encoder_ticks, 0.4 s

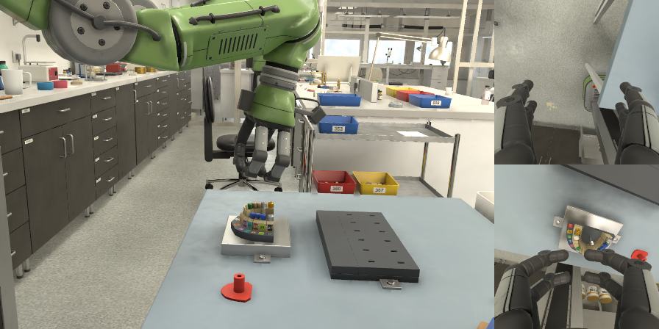R joints -27 -16 61 55 124 148 -133, 392 -28 97, -23 -4 -97, 18 -98 0, 20, tips 18 -18 131, 18 18 131, -18 18 130, -18 -17 131. L joints 20 -21 72 57 53 -139 123, 457 330 156, 0 0 -100, 0 -100 0, 126, tips 18 74 147, 18 -74 147, -18 -74 147, -18 74 147. Torso joints 845. Base. Camera 312 -759 298, 9 97 -24, 100 -9 2
1746,1867,2742,2675,3457,3730,536,20,18,-18,131,18,18,131,-18,18,130,-18,-17,131,2274,1810,2871,2698,2652,467,3450,126,18,74,147,18,-74,147,-18,-74,147,-18,74,147,845,0,0,2048

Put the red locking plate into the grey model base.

1744,1862,2744,2679,3457,3731,536,20,18,-19,131,18,18,130,-18,18,130,-18,-18,130,2275,1805,2873,2701,2653,466,3451,126,18,74,147,18,-74,147,-18,-74,147,-18,74,147,845,-65,46,2044
